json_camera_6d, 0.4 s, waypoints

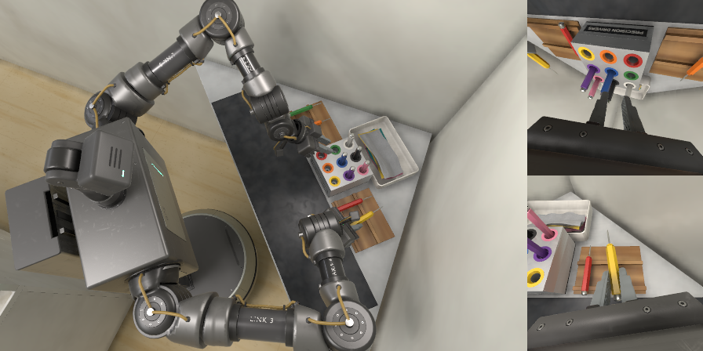R 277 145 1061, 70 -2 72, 50 73 -46, 16. L 195 -91 1084, 75 24 62, -11 -87 47, 25. Base. Camera 1969, -6 -35 -93
{"right": {"position": [0.277, 0.145, 1.061], "rotation": [0.517, -0.680, -0.520, 0.499, 0.733, -0.463], "gripper": 0.016}, "left": {"position": [0.195, -0.091, 1.084], "rotation": [-0.654, 0.420, 0.630, -0.106, -0.875, 0.473], "gripper": 0.025}, "base": [0.000, 0.000, 0.000]}

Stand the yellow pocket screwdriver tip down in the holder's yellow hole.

{"right": {"position": [0.264, 0.138, 1.032], "rotation": [0.236, -0.931, -0.280, 0.690, 0.363, -0.626], "gripper": 0.010}, "left": {"position": [0.167, -0.136, 1.090], "rotation": [-0.529, 0.763, 0.371, -0.412, -0.614, 0.673], "gripper": 0.025}, "base": [0.000, 0.000, 0.000]}
